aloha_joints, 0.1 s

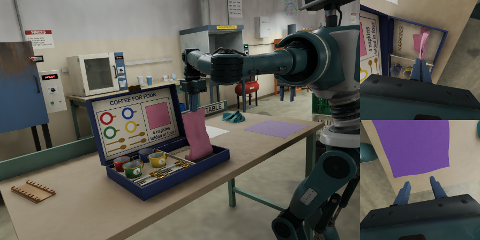R joints 109 76 -120 123 -89 73 -42, 361 -305 144, 1 10 -99, 100 -4 1, 50. L joints 93 83 -85 112 -89 93 -62, 393 405 231, 8 -1 -100, -100 2 -8, 2. Torso joints 420. Base. Camera -376 1125 449, 75 -62 -24, -66 -75 -10
[1.629, 1.446, -1.492, 1.953, -1.545, 1.625, -1.084, 0.02, 1.899, 1.318, -2.095, 2.148, -1.554, 1.274, -0.733, 0.45, 0.420, 0.000, 0.000, 0.000]

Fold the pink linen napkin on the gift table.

[1.608, 1.500, -1.500, 2.011, -1.561, 1.582, -1.081, 0.00, 1.899, 1.318, -2.095, 2.149, -1.554, 1.274, -0.732, 0.45, 0.420, 0.000, 0.000, 0.000]
